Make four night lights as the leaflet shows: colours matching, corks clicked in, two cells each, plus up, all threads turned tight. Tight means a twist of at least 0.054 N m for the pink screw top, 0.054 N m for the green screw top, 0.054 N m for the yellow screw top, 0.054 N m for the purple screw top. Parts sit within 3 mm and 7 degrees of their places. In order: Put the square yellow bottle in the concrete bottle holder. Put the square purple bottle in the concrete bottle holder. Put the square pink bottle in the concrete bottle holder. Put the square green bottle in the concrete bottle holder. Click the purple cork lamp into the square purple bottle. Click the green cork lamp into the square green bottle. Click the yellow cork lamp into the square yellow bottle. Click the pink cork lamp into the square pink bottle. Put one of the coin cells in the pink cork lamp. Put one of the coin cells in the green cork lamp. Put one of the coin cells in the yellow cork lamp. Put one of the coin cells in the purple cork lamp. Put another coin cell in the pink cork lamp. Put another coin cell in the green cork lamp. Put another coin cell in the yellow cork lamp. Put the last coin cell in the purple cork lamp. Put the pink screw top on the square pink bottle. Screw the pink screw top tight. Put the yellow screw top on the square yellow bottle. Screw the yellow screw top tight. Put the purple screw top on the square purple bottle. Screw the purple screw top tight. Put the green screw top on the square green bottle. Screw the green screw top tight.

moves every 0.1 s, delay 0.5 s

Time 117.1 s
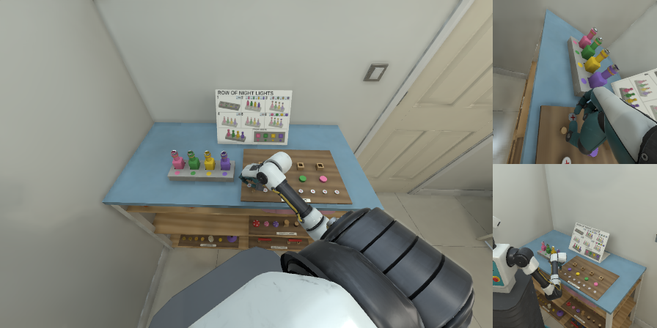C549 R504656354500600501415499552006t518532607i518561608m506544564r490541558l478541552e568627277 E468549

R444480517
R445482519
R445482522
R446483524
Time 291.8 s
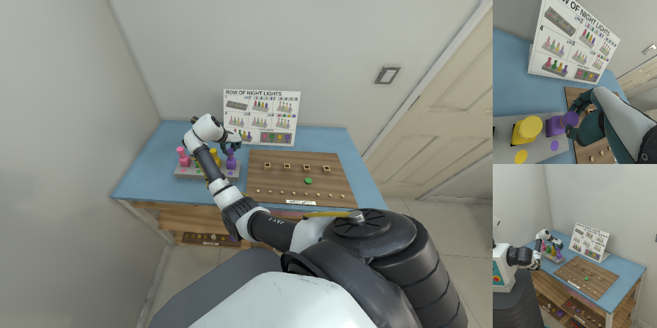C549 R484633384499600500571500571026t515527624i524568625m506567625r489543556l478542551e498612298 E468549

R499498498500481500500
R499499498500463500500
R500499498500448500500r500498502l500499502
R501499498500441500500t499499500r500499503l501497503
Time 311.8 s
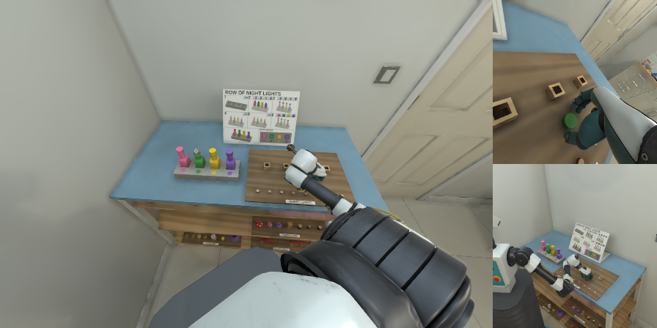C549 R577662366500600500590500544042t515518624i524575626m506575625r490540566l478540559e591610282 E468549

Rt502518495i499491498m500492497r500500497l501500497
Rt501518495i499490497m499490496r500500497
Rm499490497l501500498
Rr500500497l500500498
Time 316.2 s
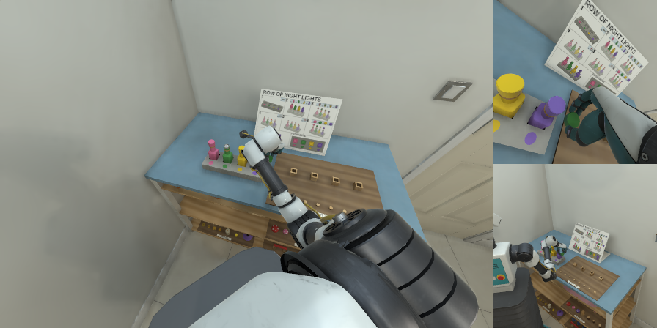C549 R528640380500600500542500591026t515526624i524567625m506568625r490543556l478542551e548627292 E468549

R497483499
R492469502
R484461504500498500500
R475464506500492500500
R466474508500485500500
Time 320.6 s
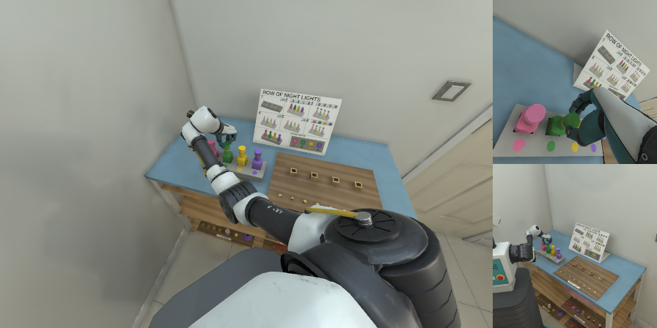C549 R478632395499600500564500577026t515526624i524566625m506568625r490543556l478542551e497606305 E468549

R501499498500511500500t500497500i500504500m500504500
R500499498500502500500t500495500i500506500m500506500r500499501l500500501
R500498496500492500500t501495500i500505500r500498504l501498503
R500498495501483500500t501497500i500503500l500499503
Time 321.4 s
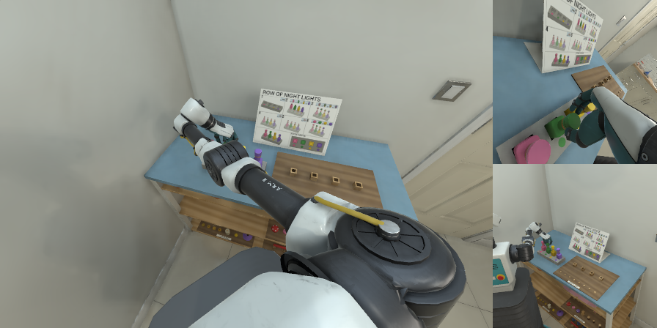C550 R478632396500600500597500523036t514522624i524571625m506573626r490542556l478542552e490580318 E468549

R500499499500444500500r500500502
R500498498501440500500
R501497498501438500500l500500501
R500498498501438500500
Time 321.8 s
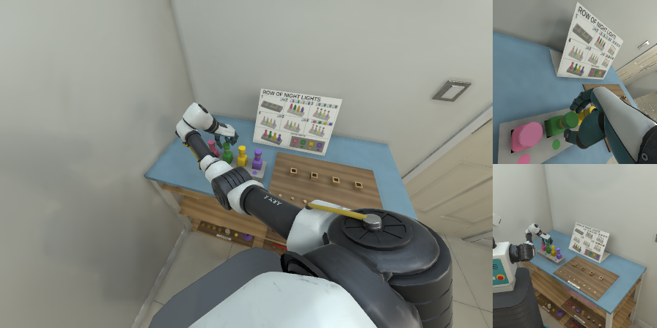C549 R478632394500600500586500552039t515520624i524573625m506574626r490541563l478540556e493597310 E468549

R500498499500438500500
R500498499500439500500l501499501
R500497500500439501500
R499498499500439501500
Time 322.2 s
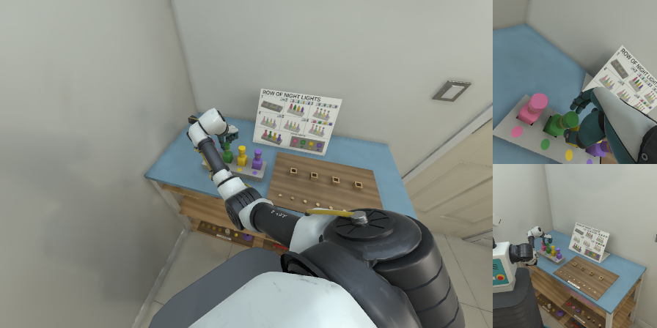C549 R478633395500600499532501595039t515519624i524574625m506573625r490540565l478540558e502611302 E468549

R499498499499440501500
R500498499499443501500
R500496499499446501500t500504500i500497500m500497500
R500496499499457501500t500505500i500495500m500496500
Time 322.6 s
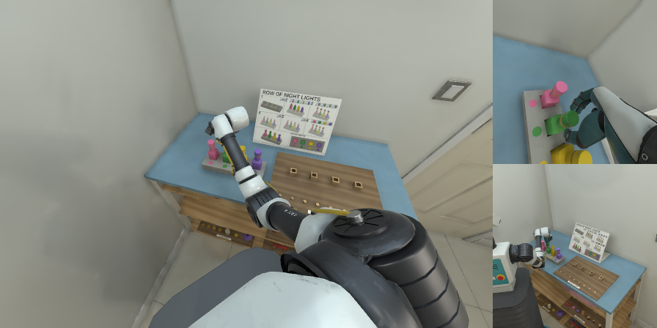C549 R479633395501600500443500582039t515519624i524574625m506573625r491540566l479539559e516616306 E468549

R499496498499471501500t500505500
R500498498500484500500t500505500i500495500m500496500
Rt500504500i500495500m500496500
R501498498t500502500i500499500m499500500
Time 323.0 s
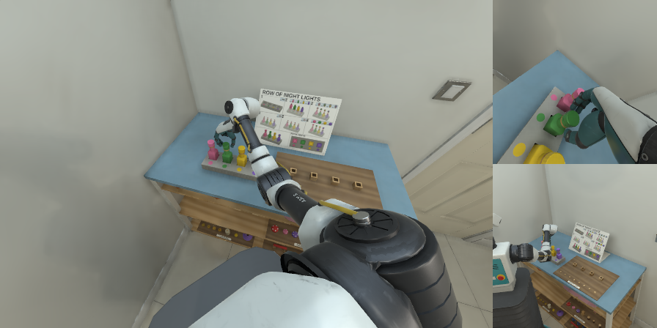C549 R478633395501600501401501517039t515520624i524574625m506573625r491540566l479539560e524606318 E468549

Rt501509498i499496499m500497499r500500499l500501498
Rt501517495i499493498m500494498r500500497l500500497
Rt501520494i499491497m500492497l501500497
Rt501520494i499488497m500490497r500500497l501500497
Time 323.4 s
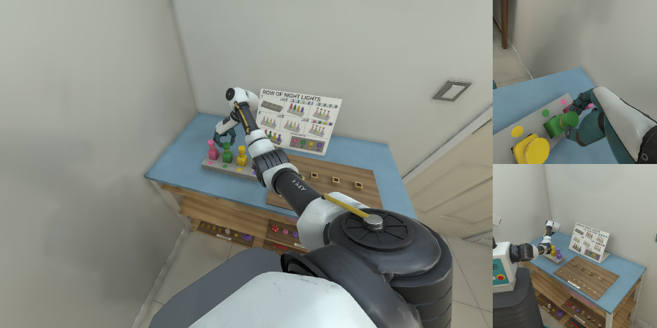C550 R478632395500600500402500481029t515525625i524569626m506569625r491540566l479539560e520594326 E468549

R500497498500501500500t502518495i498488497r500500497
R500497498500507500500l500500498
R500498498500515500500t502519494i498489497r499500497l500500498
R500499498500530500500
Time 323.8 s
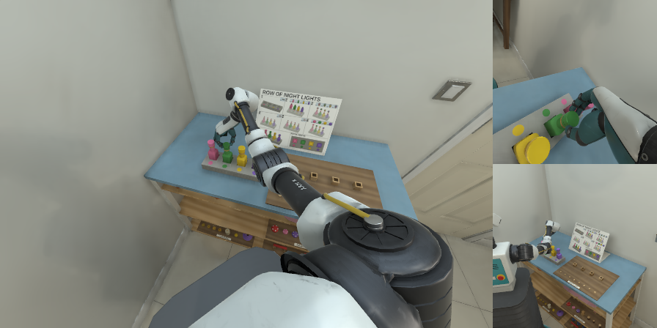C550 R478632395500600500402500481026t515527624i524568625m506568625r491540564l479539558e520594326 E468549

R500499498500544500500t502518495i498490498m500492497r500501497l500501498
R500499497500554500500
R499499497500558500500
R499499498500560500500t502517495r499501499l500501499
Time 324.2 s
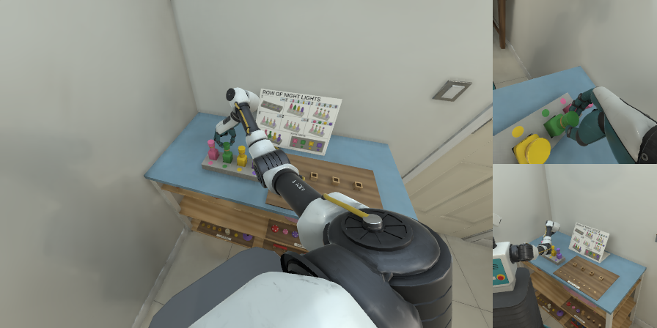C550 R478632395500600500401500486025t515527624i524568625m506567625r491540561l479539555e521595326 E468549

R498499499500560499500t502516495i499491497r499501499
R499499499500562499500t502515496m499493498l500501499
R499499498500562499500r500501499l500501499
R499499498500562499500t502517495m500492497
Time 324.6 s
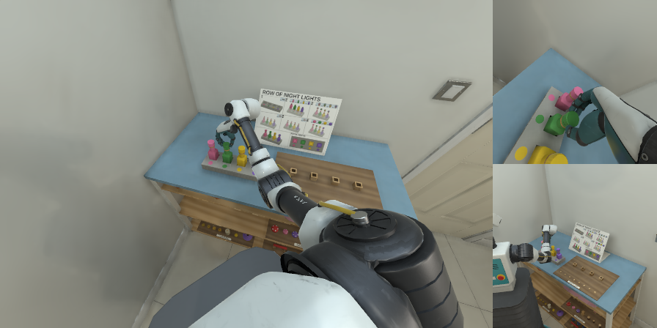C550 R478632395500600500410500544026t515527624i524568626m507568625r491541558l479540553e525608317 E468549

R498499498500561499500t502519494i498490497r500501499
R498499499500561498500m500491497r500501499
R498499499500561498500
R499498498499556499500t503520494
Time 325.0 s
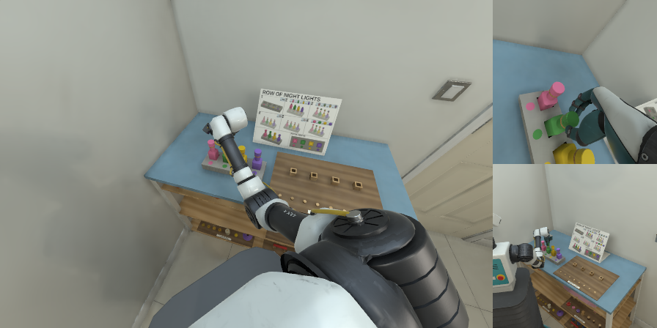C549 R479632395499600500470500596026t515527624i524567625m506567625r490542557l478541552e515616305 E468549

R500498498500548499500
R500498499500542499500t503519495i499490498m500492497
R499498499500535499500t501509498i499495499m500496499
R500498498500526500500t500499500i500501500m500501500
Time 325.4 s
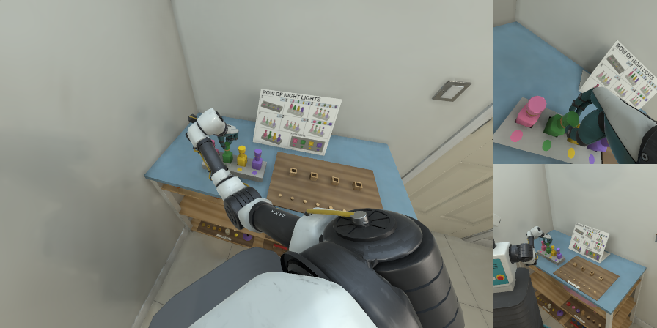C549 R478633395499600500549500587025t515527624i524567625m506567625r490543556l478542551e501610303 E468549

R501498498500516500500t500498500i500502500m500502500
R501498498t500496500i500504500m500504500
R500498498500498500500t500495500i500506500m500505500r500498502l500499502
R500498498500489500500t500495500i500504500r500499503l500499503
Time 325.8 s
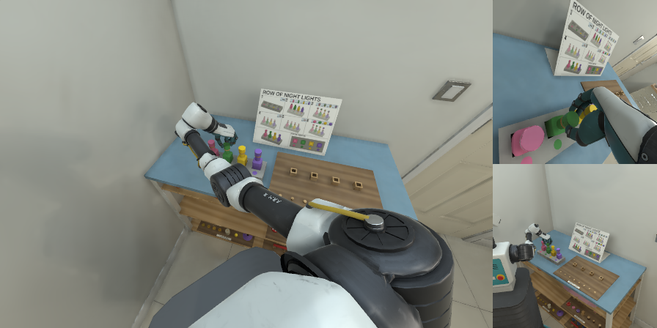C549 R478633395500600500592500540025t515527624i524567625m506567625r490543556l478542551e493594312 E468549

R499499498500479500500t500498500r500500505l501498506
R500498498500469500500r500499506l500499504
R500498498500463500500r500499503l500500503
R500498498500457500500r500500502l500500502
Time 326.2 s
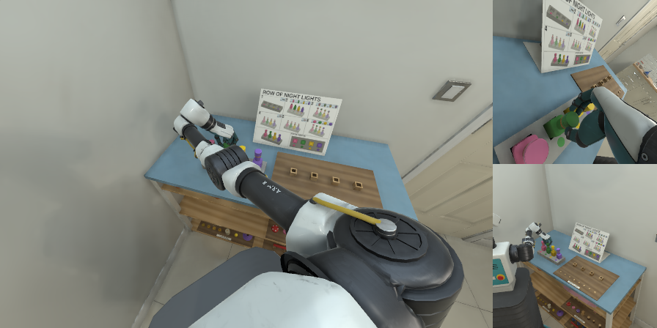C549 R479633395500600500598500522031t515524624i524570625m506569625r490543556l478542551e490583317 E468549

R500499498500449500500r500500502
R501499498500442500500r500499503
R501498498501440500500r500499503l501500501
R500497499501439500500
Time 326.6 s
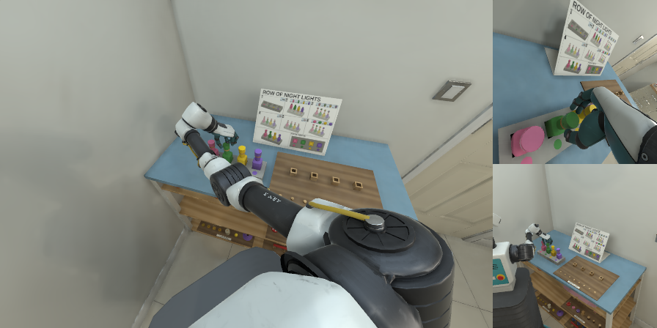C549 R479633395500600500586500551039t515520624i524574625m506573625r490541562l478540556e492594312 E468549

R500498499501439500500
R500498500500438500500l500499501
R500498499500439501500
R499497499499438501500
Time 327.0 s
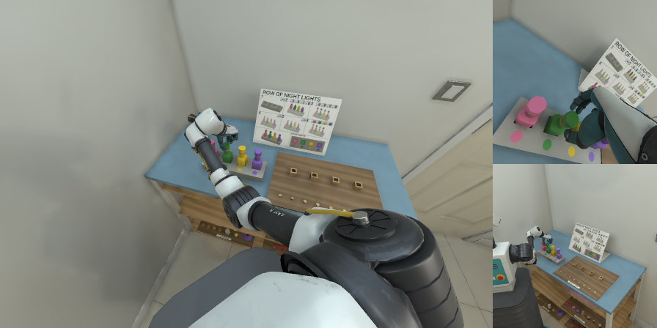C549 R479633395500600499534501594039t515520624i524574625m506573625r490540565l478540558e500609303 E468549

R499497499499439501500
R500497499499440500500
R500498499499444501500
R500497499499450501500t500505500i500495500m500496500
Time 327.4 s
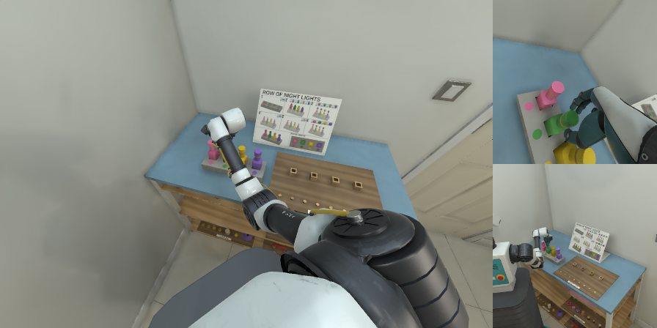C549 R479633395501600500454500589039t515520624i524574625m506573625r490540566l479539559e513616304 E468549

R499497498499463501500
R500496498500476501500i500495500m500496500
R500497497500489501500t500504500i500495500m500496500
R501497498500496500500t500504500i499500500m500496500
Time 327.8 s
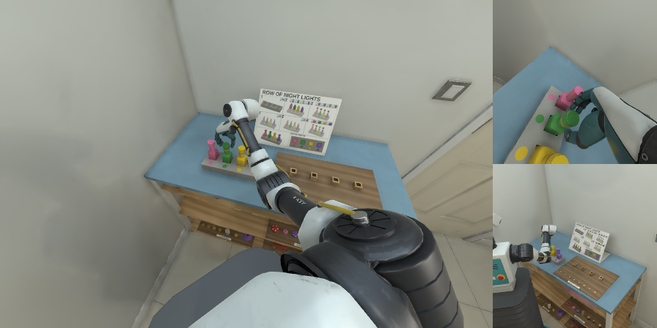C549 R478633395501600501404501528039t515520624i524574625m506573625r490540566l479539559e524608316 E468549

Rt501503500i499498500m500499500
Rt501508498i499496499m500498499r500501498l500500498
Rt501513497i499492498m500495498r500500497l501500497
R499498499500505500500r500500497
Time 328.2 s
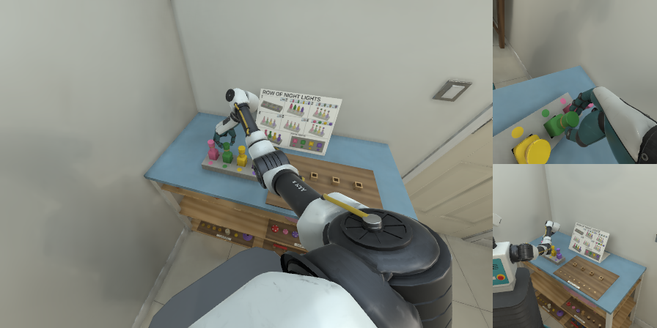C550 R478633394500600500402500482030t515524624i524569625m506569625r490540566l479539559e521595325 E468549

R500498498500512500500t501514497i499491498m500493498r500500497l501501497
R500498498500526500500t501514496i499491498m500493498r500500497
R501499498500540500500r500500497l500500498
R500499497500551500500r500500497l500500498
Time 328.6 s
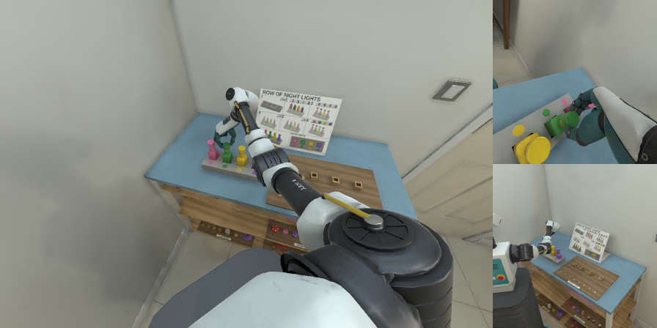C550 R478633395500600500402500481027t515526624i524569626m506568625r490540565l478539558e520594326 E468549

R499499497500556500500t502516496i499490498m500492498l500500498
R499499498500559500500t502518495i498489497m500491497r500501497l500501498
R499499499500560499500l500501498
R499499498500562499500t502517495i498490497m500492497
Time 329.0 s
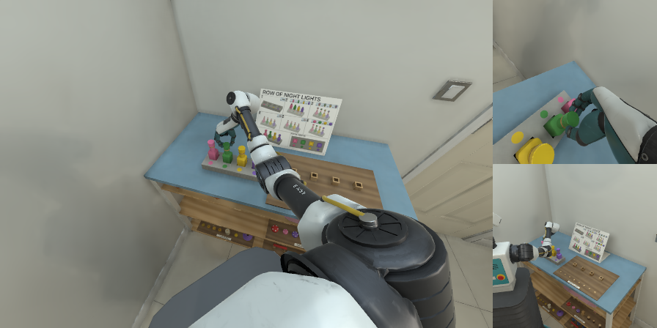C550 R478633394500600500400500504026t514527624i524568625m506567625r490540561l479540555e523599323 E468549

R499499498500561499500r499501499l500501499
R499499498500561499500
R499499499500560498500
R498499499500561498500i499491498r500501499
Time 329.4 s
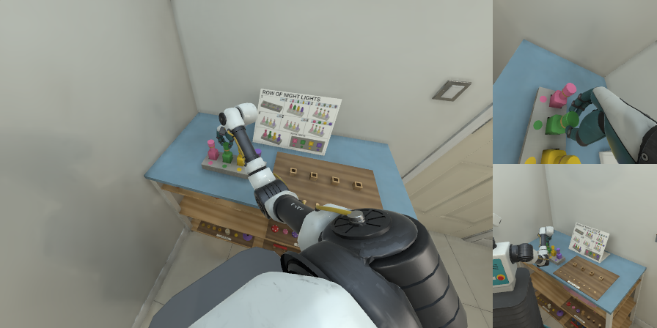C549 R478633395499600500430500572025t514527624i524567626m506567625r490541558l479540552e522613311 E468549

R498499499500562498500
R499499498500558499500
R499498498500550499500
R500498499500543499500
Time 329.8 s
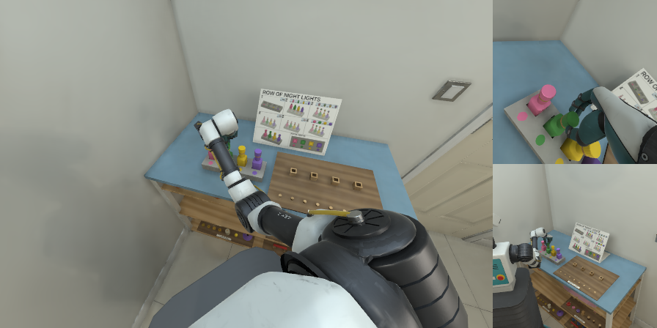C549 R479633395499600500505500600026t514526624i524567625m506567625r490542557l478541551e508615302 E468549

R499498499500537500500t501510498i499495499m500496499
R500498499500529500500t500502500i500499500m500499500
R500498498500520500500t500498500i500502500m500502500
Rt500497500i500504500m500504500
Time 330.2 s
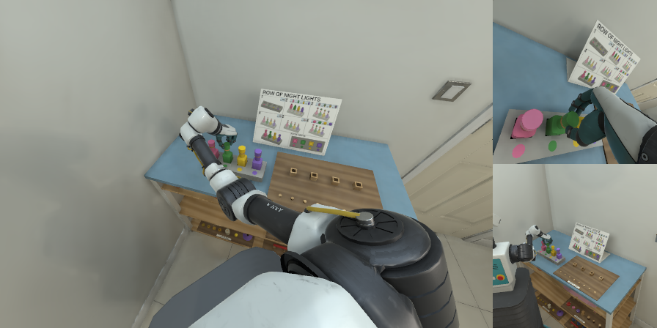C549 R479633395500600500575500566025t514527624i525567626m506567625r490542556l478541551e496604306 E468549

R500499498500501500500t501495500i500507500m500506500r500499501l500499501
R500498498500491500500t501495500i499506500r500497503l500499504
R500498498500482500500i499503500r500499506l500499503
R500498498500472500500t500499500r500499505l501499506
